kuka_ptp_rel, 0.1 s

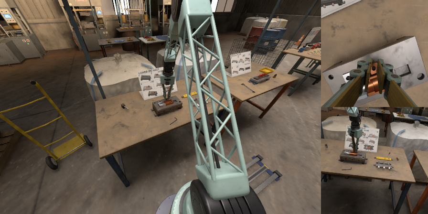R joints 18 46 94 0 40 12, 827 -258 113, 0 0 -100, -49 -87 0, 14. Torso joints 189. Base. Camera 55 174 775, 67 -32 -67, -43 -90 0

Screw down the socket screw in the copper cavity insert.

PTP_REL {A1 -0.15, A2 0.01, A3 -0.07, A4 -0.10, A5 0.06, A6 -8.49}
GRIP(22.3)
